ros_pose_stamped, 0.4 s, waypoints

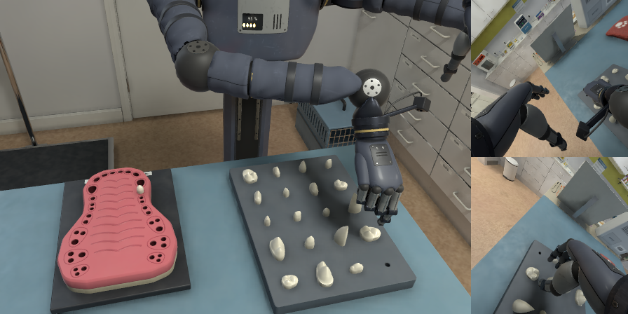R 588 162 105, 0 -1 -100, 100 8 0, 25, tips 15 19 125, 15 75 126, 6 44 74, -10 40 66, -21 39 59. L 546 274 325, 0 0 -100, -100 0 0, 96, tips 15 12 123, 21 -106 124, 4 -106 125, -13 -107 122, -28 -104 102. Base. Camera 1133 -159 682, -77 8 -63, 8 100 2
right_pose: {position: {x: 0.5881, y: 0.1620, z: 0.1045}, orientation: {x: 0.677, y: 0.736, z: -0.002, w: 0.001}}
right_gripper: {position: 0.0252}
right_thumb: {thumb_x: 0.0152, thumb_y: 0.0188, thumb_z: 0.1250}
right_index: {index_x: 0.0152, index_y: 0.0745, index_z: 0.1256}
right_middle: {middle_x: 0.0064, middle_y: 0.0436, middle_z: 0.0742}
right_ring: {ring_x: -0.0097, ring_y: 0.0403, ring_z: 0.0662}
right_little: {little_x: -0.0215, little_y: 0.0387, little_z: 0.0594}
left_pose: {position: {x: 0.5457, y: 0.2738, z: 0.3245}, orientation: {x: 0.707, y: -0.707, z: 0.000, w: 0.000}}
left_gripper: {position: 0.0960}
left_thumb: {thumb_x: 0.0151, thumb_y: 0.0120, thumb_z: 0.1231}
left_index: {index_x: 0.0211, index_y: -0.1056, index_z: 0.1242}
left_middle: {middle_x: 0.0040, middle_y: -0.1062, middle_z: 0.1253}
left_ring: {ring_x: -0.0125, ring_y: -0.1069, ring_z: 0.1215}
left_little: {little_x: -0.0281, little_y: -0.1044, little_z: 0.1022}
base: {forward: 0.0000, left: 0.0000, turn_left: 0.000}

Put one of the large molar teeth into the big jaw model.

right_pose: {position: {x: 0.5882, y: 0.1630, z: 0.0400}, orientation: {x: 0.674, y: 0.739, z: 0.001, w: -0.001}}
right_gripper: {position: 0.0242}
right_thumb: {thumb_x: 0.0151, thumb_y: 0.0195, thumb_z: 0.1240}
right_index: {index_x: 0.0152, index_y: 0.0735, index_z: 0.1256}
right_middle: {middle_x: 0.0064, middle_y: 0.0435, middle_z: 0.0735}
right_ring: {ring_x: -0.0098, ring_y: 0.0403, ring_z: 0.0654}
right_little: {little_x: -0.0213, little_y: 0.0386, little_z: 0.0593}
left_pose: {position: {x: 0.5459, y: 0.2737, z: 0.3244}, orientation: {x: 0.707, y: -0.707, z: 0.000, w: 0.000}}
base: {forward: 0.0001, left: 0.0000, turn_left: 0.000}
